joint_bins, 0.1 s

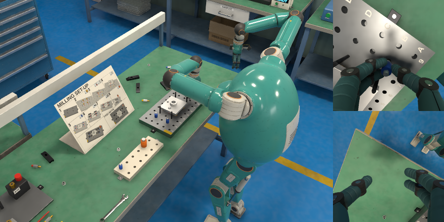R joints 75 112 -75 131 100 -73 -87, 289 -398 159, 1 0 -100, -54 84 0, 56, tips 0 -37 145, 12 35 147, -12 35 146. L joints 96 20 -86 89 -92 78 -61, 397 -67 69, 4 3 -100, -86 -51 -5, 7, tips 0 12 145, 12 -10 146, -12 -13 146. Torso joints 487. Base. Camera -370 1297 1311, 43 -62 -66, -82 -58 1

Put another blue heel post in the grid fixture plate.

128 128 128 128 128 128 128 113 128 128 128 128 128 128 128 128 128 128 128 128 128 128 128 128 0 128 128 128 128 128 128 128 128 128 128 128 128 128
